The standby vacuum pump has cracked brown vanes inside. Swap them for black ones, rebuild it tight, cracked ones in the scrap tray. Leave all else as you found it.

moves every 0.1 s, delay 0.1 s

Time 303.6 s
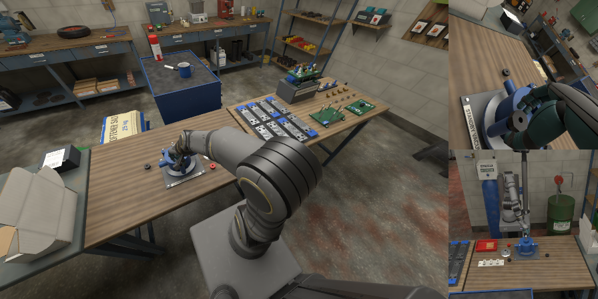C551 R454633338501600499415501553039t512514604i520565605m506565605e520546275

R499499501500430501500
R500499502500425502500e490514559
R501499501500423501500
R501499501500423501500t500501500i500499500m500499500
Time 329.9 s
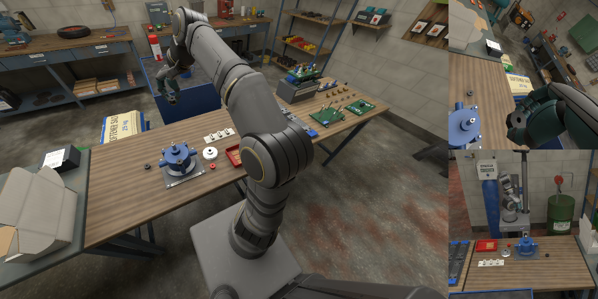C551 R460569359500600500409500542023t512520604i520556605m505555605e522547286

R501549527500462500500e496517547
R494564524500462500500e489519546
R487573519500463500500e483521543
R484576513500466500500e480522537
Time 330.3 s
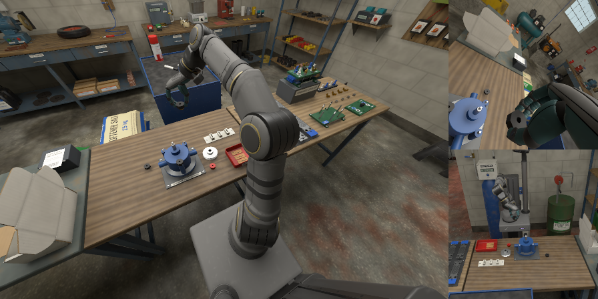C551 R462582367500600500400500502023t512520604i520556605m505555605e522552301

R482572506501469500500e478521531
R484564501501474500500e479519524
R487552498501479500500e481516517
R490539497500485500500e485512512
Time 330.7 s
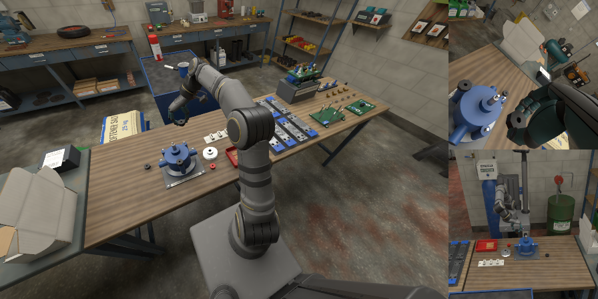C551 R457604370500600500405500470023t512520604i520556605m505556605e516559312

R494525497500490500500e490508507
hold
hold
R500501500
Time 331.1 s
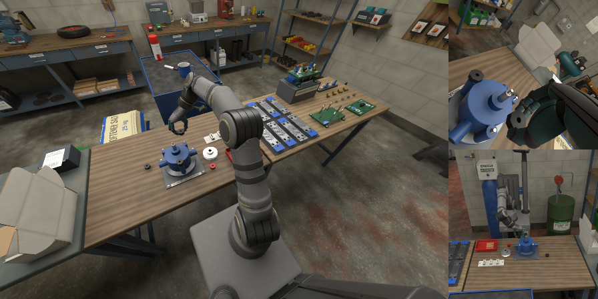C551 R454617369500600500412500453023t512520604i520556605m505555605e512562315

hold
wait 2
R501512500
R501525500501500500500
R500532500
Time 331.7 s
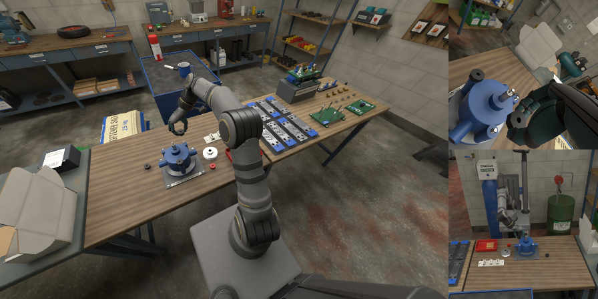C551 R453618369500600500412500453023t512520604i520556605m505555605e512562315

R500529500
R500520500
hold
hold
